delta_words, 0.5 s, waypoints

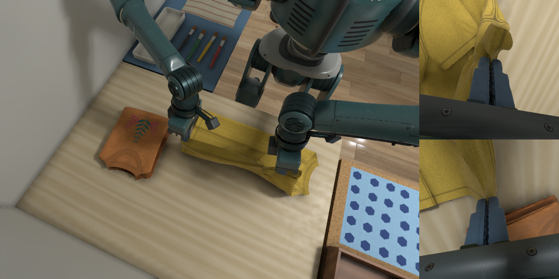R -65 587 250, -8 98 -19, -38 -21 -90, 2. L 202 545 140, 15 95 -27, -27 -23 -94, 3. Base. Camera 684, 1 93 38, 100 -1 0

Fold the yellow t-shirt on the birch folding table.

R right 7 down 10 away 18 tipnear 4 tipleft 2 open 1 L right 10 down 15 away 23 tipnear 4 ccw 6 tipleft 6 close 3 B500500500
